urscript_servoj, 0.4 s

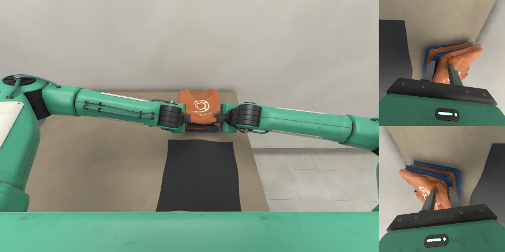R joints 69 49 -89 123 -144 60 -10, 572 -124 889, 59 30 -75, -79 1 -62, 34. L joints 84 28 -105 117 36 -70 10, 571 22 888, 60 -18 -78, 79 1 61, 34. Torso joints 624. Base. Head 0 52. Camera 131 -1 1407, 61 0 -79, 0 -100 0
servoj([1.2037, 0.8477, -1.5488, 2.1436, -2.5208, 1.0442, -0.1737]) # right
rq_move(176) # right
servoj([1.4630, 0.4892, -1.8279, 2.0434, 0.6356, -1.2217, 0.1742]) # left
rq_move(175) # left
set_torso([0.624])
set_base([0.000, 0.000, 0.0000])
set_head([-0.0011, 0.9066])

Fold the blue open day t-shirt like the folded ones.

servoj([1.1867, 0.8729, -1.5496, 2.2257, -2.5573, 1.0876, -0.1321]) # right
servoj([1.4652, 0.4886, -1.8392, 2.1194, 0.6154, -1.2775, 0.2295]) # left
set_base([0.000, 0.000, -0.0001])
